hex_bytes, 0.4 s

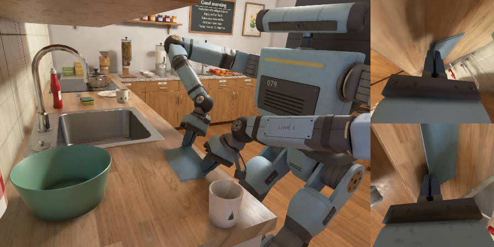R 23 370 819, -35 80 -48, -81 -52 -28, 3. L 81 370 652, -57 80 17, -81 -52 -28, 3. Camera 396, 1 33 94, 100 -4 0

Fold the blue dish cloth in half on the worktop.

8037FF804803807804BA57FD8028098007FF801BA4
